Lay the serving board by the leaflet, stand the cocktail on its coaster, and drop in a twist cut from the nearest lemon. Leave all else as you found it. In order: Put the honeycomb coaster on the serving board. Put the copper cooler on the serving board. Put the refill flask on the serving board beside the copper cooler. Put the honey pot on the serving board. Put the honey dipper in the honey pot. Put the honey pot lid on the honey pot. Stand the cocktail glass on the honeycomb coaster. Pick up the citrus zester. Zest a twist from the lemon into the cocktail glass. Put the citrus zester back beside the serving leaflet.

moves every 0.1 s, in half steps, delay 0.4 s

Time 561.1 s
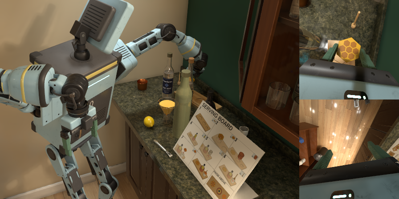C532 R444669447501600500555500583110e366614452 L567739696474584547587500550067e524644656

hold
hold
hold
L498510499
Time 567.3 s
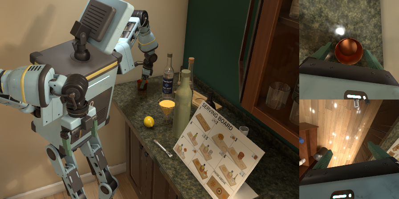C532 R444669447501600500555500583110e366614452 L488753710474597501501500600101e483630684

L500500500500500500460
L500500500500500500460
L500500500498500499460
L500500500500500500490
L502490501500500500490
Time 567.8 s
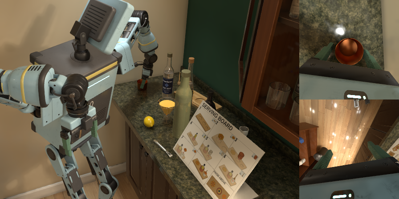C532 R444669447501600500555500583110e366614452 L488753710474597501501500600078e483630684

L506474502500500500490
L527462507500498500500
L552460513500494500500
L575460520500492500500
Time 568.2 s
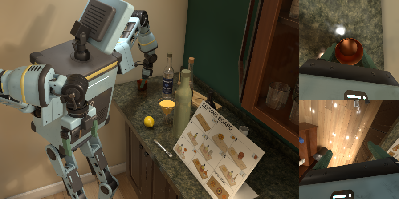C532 R444669447501600500555500583110e366614452 L488753710474597500501500600073e483629684

L590462523500490500500e508516506
L598464522500488500500e517522507
L598464515500490500500
L600464506500492500500
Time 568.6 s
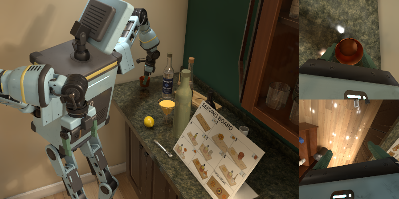C532 R444669447501600500555500583110e366614452 L496745712474597500499500600073e482627683

L598466497500494500500
L599464486
L596464476501502498500
L592466465501508498500e542520486
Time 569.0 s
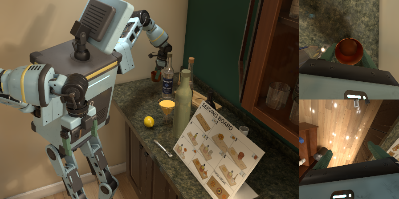C532 R444669447501600500555500583110e366614452 L517737716474596497491500600073e487632684

L591470457500516500500e541520481
L586474449500524500500
L584476442498530499500e541518478
L580482437500534497500e542518476
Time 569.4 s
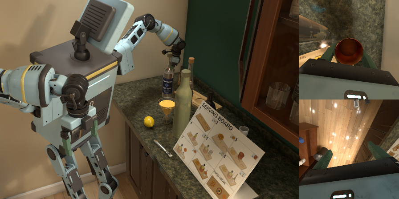C532 R444669447501600500555500583110e366614452 L539730713474597498491500600073e496638682

L577490432501534498500e543522475
L572502429500530500500e543528472
L566512427498522499500e546526467
L556530427498512499500
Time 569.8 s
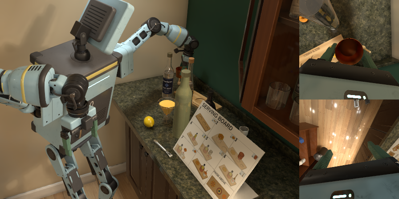C532 R444669447501600500555500583110e366614452 L558724701474597503510500599073e505642677

L550542428500502497500
L542554429498494499500
L535560434498486499500
L530560442498480499500
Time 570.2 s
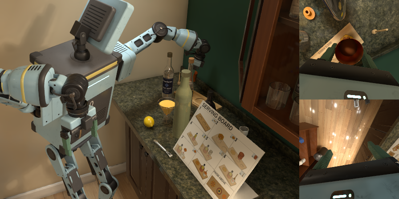C532 R444669447501600500555500583110e366614452 L572726686475596508530500595073e515648670

L523548455500482497500
L516532467501488498500
L510514483500494500500
hold
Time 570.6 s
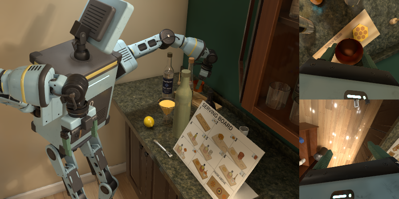C532 R444669447501600500555500583110e366614452 L581738672474596506524500597073e525656659

L500500500
hold
hold
L500500500
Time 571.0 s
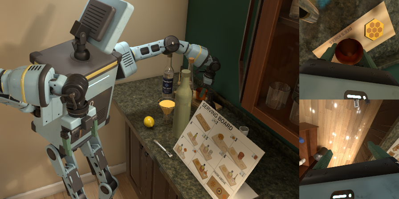C532 R444669447501600500555500583110e366614452 L584744666474596504516500599073e528659655

L500508500
L503516500499500502500
L503518500
L503516500
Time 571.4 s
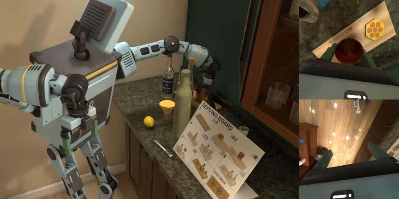C532 R444669447501600500555500583110e366614452 L584744666474597504516500599073e528659655

L500512500
L500510500
L500508500
L500508500
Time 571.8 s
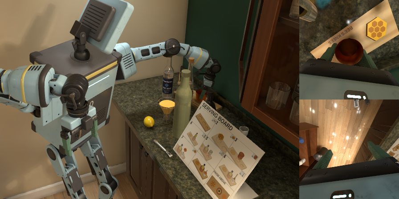C532 R444669447501600500555500583110e366614452 L584748666473596504516501599073e529663653

L500508500
L500508500
hold
hold
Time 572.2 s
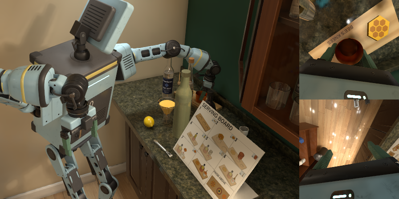C532 R444669447501600500555500583110e366614452 L584750666473596504516501599073e530664653

hold
L500502500500500500518
hold
L500502500
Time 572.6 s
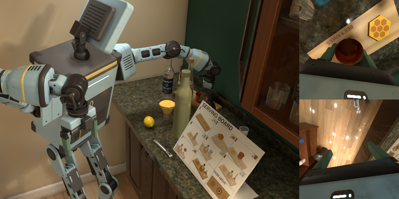C532 R444669447501600500555500583110e366614452 L584751666474596504516500599073e530665653

hold
L500496500
L503480500
L506458499
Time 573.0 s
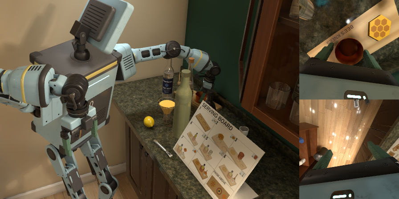C532 R444669447501600500555500583110e366614452 L584752666474596504516500599091e530665653

L508438496
L505426489498502499500
L499414477
L495404466497504498500
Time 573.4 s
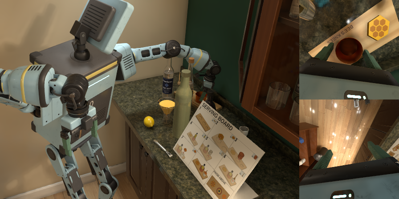C532 R444669447501600500555500583110e366614452 L585747666474596504516500599091e529662653

Re499500502 L491402459496508495500e470430518
L486404455496508495500e468434516
L482406453494508495500e465442517
L479408450492510494500e463446517
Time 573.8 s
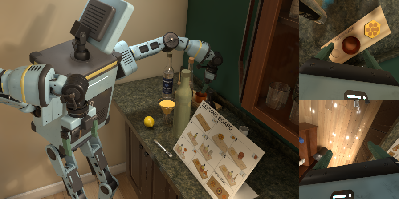C532 R444669447501600500555500583110e366614452 L585729661475597503518502598091e525651657

L479408448491512491500
L473414448493512490500
L470410446489514487500
L464414447489516487500
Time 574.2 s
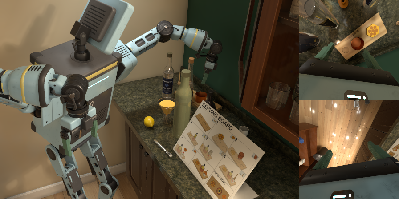C532 R444669447501600500555500583110e366614452 L582708651481598500525505597091e517637661

L462416450490514483500e448462524
L460416453491512481500
L455414457493508483500
L454414461496506485500
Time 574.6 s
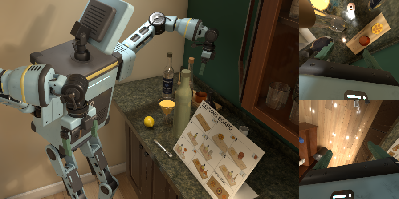C532 R444669447501600500555500583110e366614452 L575689639490599495535509593091e508629666

L454414464497504483500
L454414464500504483500e450462501
L456420465500506483500e452464498
L460428466499506484500e458472497
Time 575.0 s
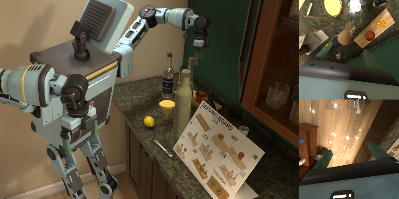C532 R444669447501600500555500583110e366614452 L565670629503599490543508590091e496621671

L469446475499506487500
L477462481500508490500
L488480489
hold
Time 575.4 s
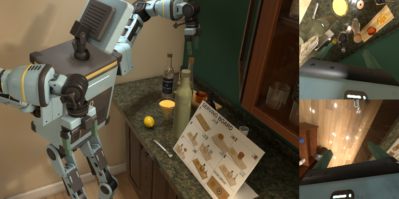C532 R444669447501600500555500583110e366614452 L556653622516598490547502588091e485614671

hold
hold
hold
B502500495
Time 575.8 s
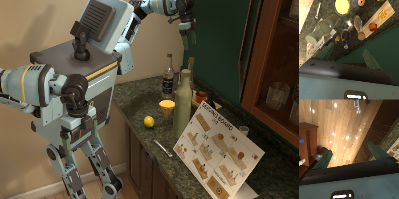C532 R444669447501600500555500583110e366614452 L553647619520597489550500587091e483613671

B508501482
B516503465
B524503449
B529503440
B529503438
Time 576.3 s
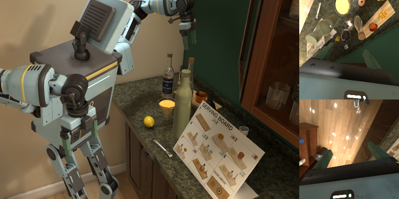C532 R443669447501600500556500583110e365614453 L554647618520597489551500586091e486613669

B526503443
B521503454
B513502471
B505501489
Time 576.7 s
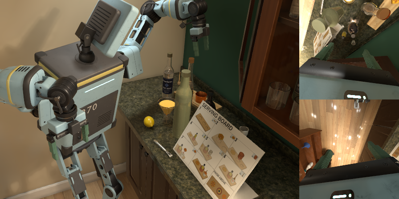C532 R434669438501600499568500573110e356614457 L570648590517597486564500577091e512613649

hold
hold
hold
hold
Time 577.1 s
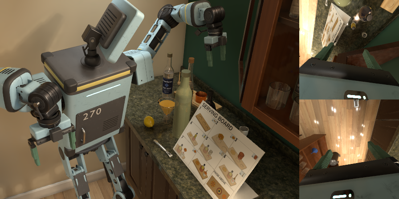C532 R425669433501600499577499564110e352614461 L579648567516597484572500569091e526613636

L501504496
L495514485496504505500
L487526470492506510500
L482538449488508517500
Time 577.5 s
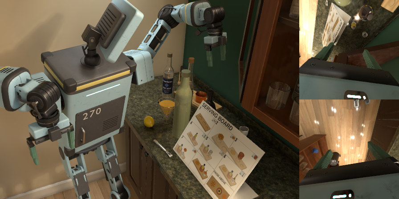C532 R425669434501600499576500565110e352614461 L578647568516597484572500569091e525613637

L480548431484510522500
L485554418482506521500
L497558414481498519493
L521564429482486509500
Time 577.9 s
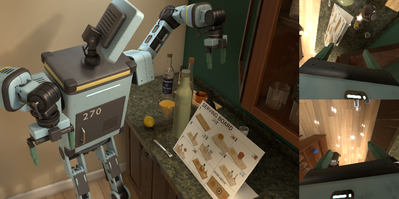C532 R425669434501600499576500564110e352614461 L576651563510597480574506567091e529615636

L545572450485476499485e523510478
L560578481493470489500
L566582506500470483478
L560580528505476479500
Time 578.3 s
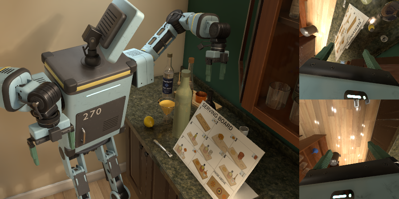C532 R425669433501600499576500564110e352614461 L574664546496594467573526564091e538619630

L555586543510484478493e500498500
L541586551511494481500e501502503
L529588555514504486493e504508506
L515590559518516492500
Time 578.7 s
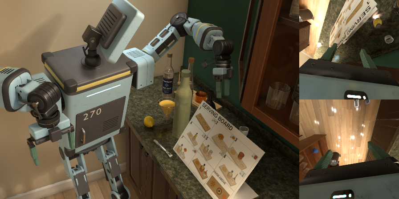C532 R425669433501600499576500564110e352614460 L587681543511593464560522577069e540620628

L503586558520524498500
L495576551518526502500
L492562542514524503500
L493546531511520504500
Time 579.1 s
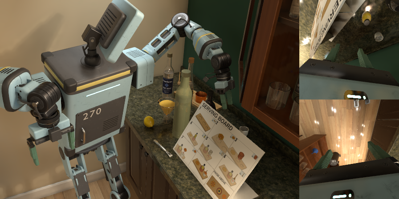C532 R425669433501600499576500564110e352614460 L594700554522594473561508579055e542622629

L495532521507514505500
L496516511503508503500e503504499
L499506504e499496496
Le499496497
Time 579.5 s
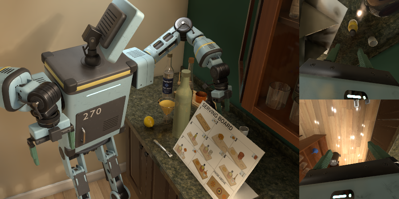C532 R425669434501600499576500564110e352614461 L593716564517597480575500566055e545629632

hold
L500502500
L500520500
L499538497
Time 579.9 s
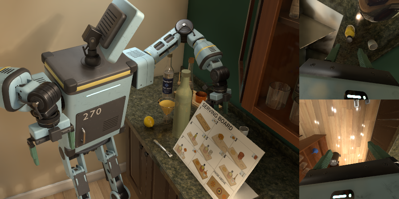C532 R425669433501600499576500564110e352614460 L592719566514597482579500562055e545630632

L501552496501500498500
L502556494
L502552494
L504542495500498500500
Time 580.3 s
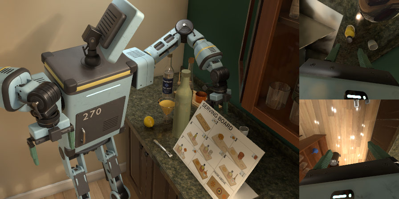C532 R425669434501600499576500564110e352614460 L592722566514597482578500562055e546631632

L503534497
L503526497
L503514499
hold
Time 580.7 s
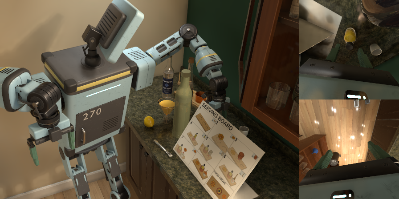C532 R425669433501600499576500564110e352614460 L593733565514597482578500562055e551637629

hold
L500500500500500500460
L500500500500500500460
L500500500500500500460
